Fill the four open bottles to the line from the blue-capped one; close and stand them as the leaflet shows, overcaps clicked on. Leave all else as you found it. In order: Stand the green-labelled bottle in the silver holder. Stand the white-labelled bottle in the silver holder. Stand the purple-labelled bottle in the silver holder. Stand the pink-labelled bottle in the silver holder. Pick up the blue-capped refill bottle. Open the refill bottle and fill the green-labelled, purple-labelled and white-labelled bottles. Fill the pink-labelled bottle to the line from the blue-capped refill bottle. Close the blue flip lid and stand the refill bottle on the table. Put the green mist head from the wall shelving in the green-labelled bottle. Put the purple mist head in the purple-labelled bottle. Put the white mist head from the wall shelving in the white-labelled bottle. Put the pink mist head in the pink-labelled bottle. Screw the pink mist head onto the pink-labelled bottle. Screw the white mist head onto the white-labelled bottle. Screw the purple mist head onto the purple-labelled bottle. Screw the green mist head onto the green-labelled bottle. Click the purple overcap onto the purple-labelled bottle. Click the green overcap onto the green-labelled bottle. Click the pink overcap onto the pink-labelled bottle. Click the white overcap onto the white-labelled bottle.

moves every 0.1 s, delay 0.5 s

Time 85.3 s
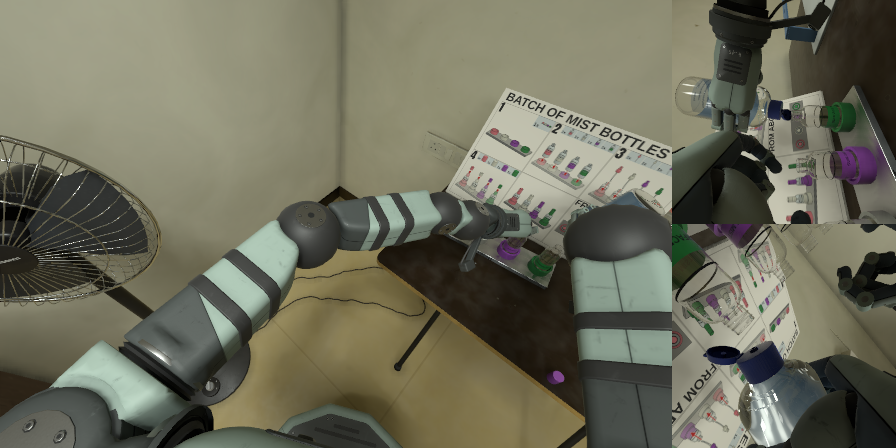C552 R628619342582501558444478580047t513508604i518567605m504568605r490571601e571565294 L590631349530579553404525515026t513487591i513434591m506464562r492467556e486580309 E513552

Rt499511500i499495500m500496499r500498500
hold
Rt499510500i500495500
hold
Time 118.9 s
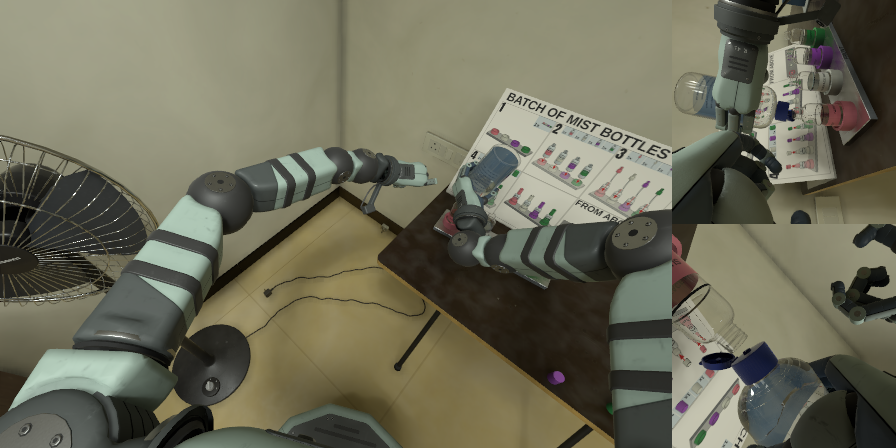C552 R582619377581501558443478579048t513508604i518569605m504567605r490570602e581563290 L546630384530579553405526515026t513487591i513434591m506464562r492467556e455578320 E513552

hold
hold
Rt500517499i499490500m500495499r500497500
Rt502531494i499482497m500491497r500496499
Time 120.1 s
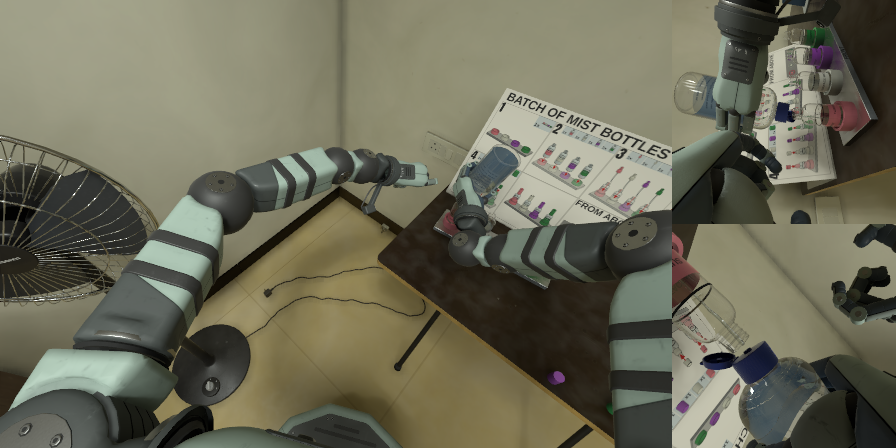C552 R582620377581501558443478579043t513512604i517567605m503566605r489569602e581563290 L546630383530579553405526515026t513487591i513434591m506464562r492467556e455578320 E513552

hold
hold
hold
Rt502532492i499481497m500490497
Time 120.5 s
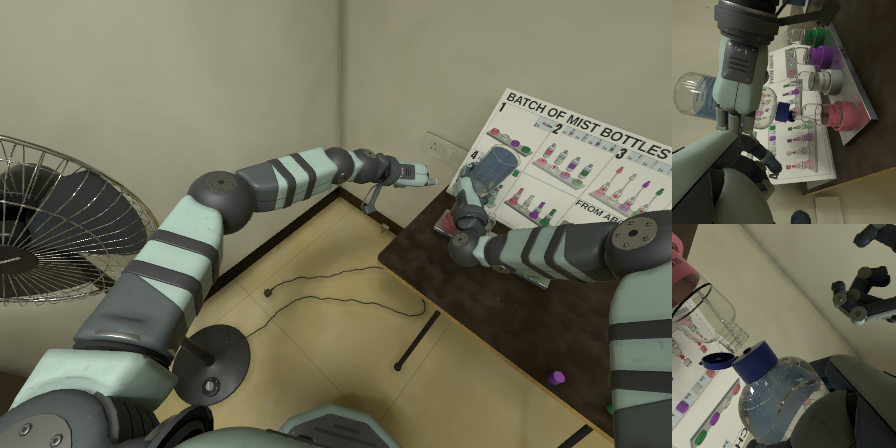C552 R582620377581501558443478579042t513512603i518567604m504566605r490569602e581563290 L546630383530579553405526515026t513487591i513434591m506464562r492467556e455578320 E513552

Rt501524496i499486498m500493498r500495500
Rt500517499i499489500m500494499r500496500
Rt500514500i499491500m500496499
Rt500511500i499492500r500497500
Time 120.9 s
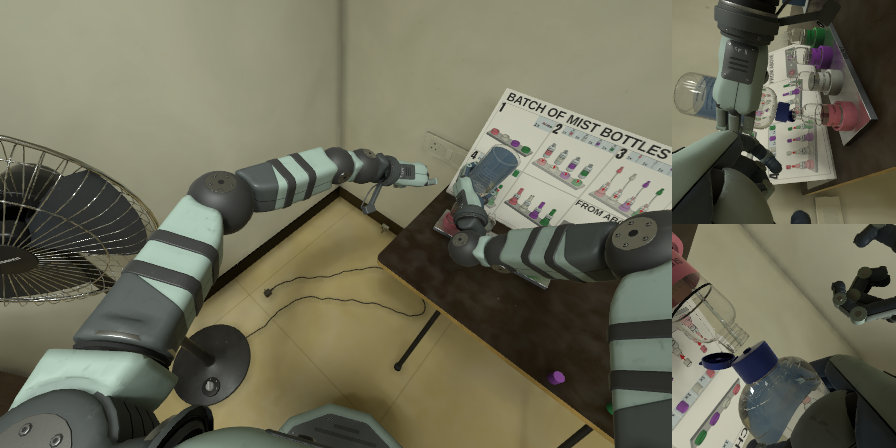C552 R582620377581501558443478579042t513512603i518567604m504566605r490569602e581563290 L546630383530579553405526515026t513487591i513434591m506464562r492467556e455578320 E513552

Rt500511500i499493500m500496499r500498500
Rt500510500i500494500m500497499
Rt500509500
Rt500509500i500495500r500498500
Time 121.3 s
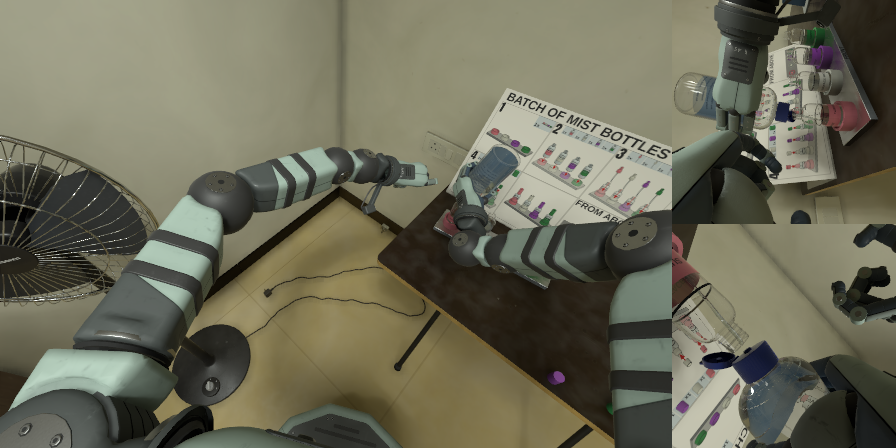C552 R582620377581501558443478579044t513511604i518568604m504567605r490569602e581563290 L546630383530579553405526515026t513487591i513434591m506464562r492467556e455578320 E513552

Rt500508500m500497499
Rr500499500
hold
Rt500507500
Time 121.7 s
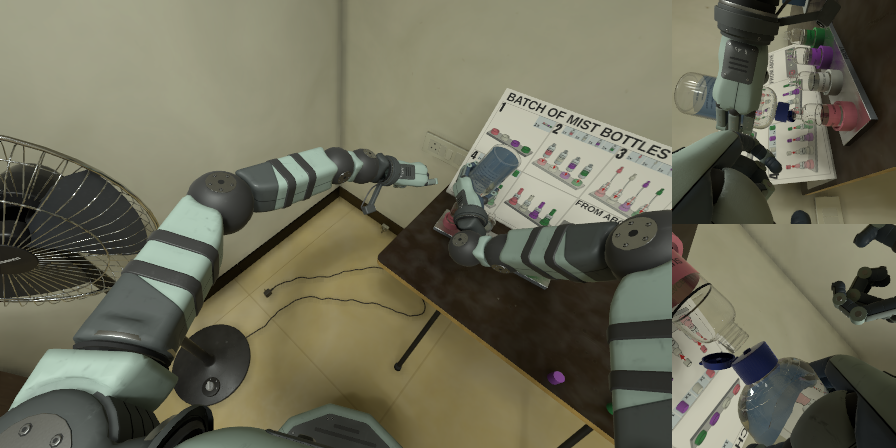C552 R582620377581501558443478579047t513508604i517569605m504567605r490570602e581563290 L546630383530579553405526515026t513487591i513434591m506464562r492467556e455578320 E513552

hold
hold
Rm500498499
Ri500495500
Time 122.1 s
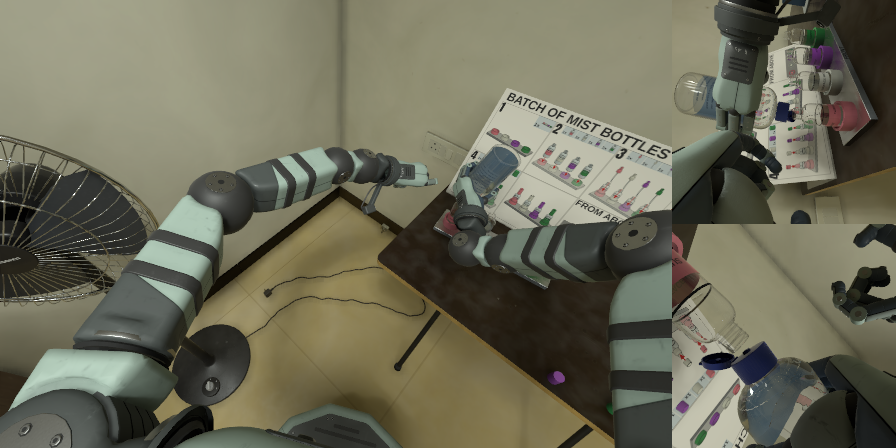C552 R582620377581501558443478579048t513508604i518569605m504567605r490570602e581563290 L546630383530579553405526515026t513487591i513434591m506464562r492467556e455578320 E513552

R499499498m500498500
R499499497
hold
hold
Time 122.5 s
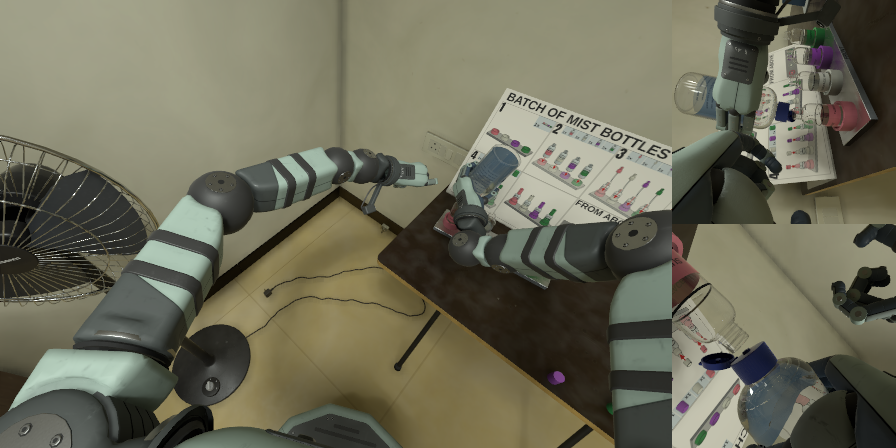C552 R582620377581501558443478579048t513508604i518569605m504567605r490570602e581563290 L546630383530579553405526515026t513487591i513434591m506464562r492467556e455578320 E513552

hold
Rt500517499i499490500m500495499r500498500
Rt502531494i499482498m500491498r500496499
Rt503539489i499477496m500488497r500494499
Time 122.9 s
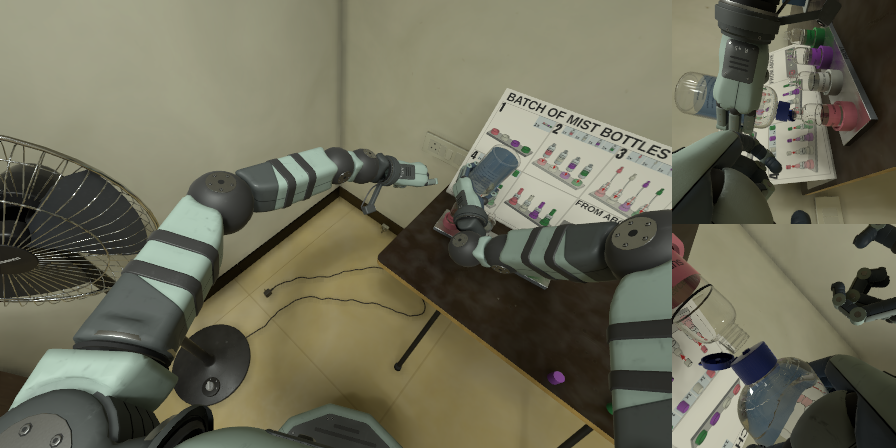C552 R582620376581501558443478579048t513508604i518569605m504568605r490570602e581563290 L546630383530579553405526515026t513487591i513434591m505464562r492467556e455578320 E513552

Ri499476495
Rt502535491m500488497r500493499
Rt502534491
hold
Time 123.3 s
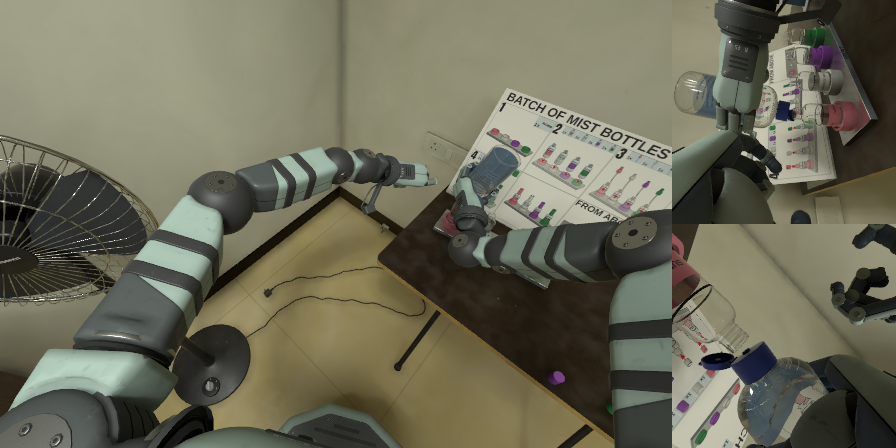C552 R582620376581501558443478579047t513508604i518569605m504567605r490570602e581563290 L546630383530579553405526515026t513487591i513434591m506464562r492467556e455578320 E513552

hold
hold
hold
hold
